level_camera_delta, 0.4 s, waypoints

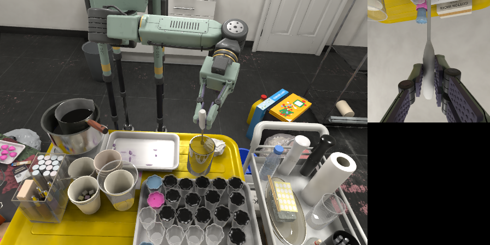R 68 364 390, -32 36 -88, 94 -1 -35, 15. Camera 1480, 4 70 71, 100 -6 0

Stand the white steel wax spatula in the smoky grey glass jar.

R505552510501500501485
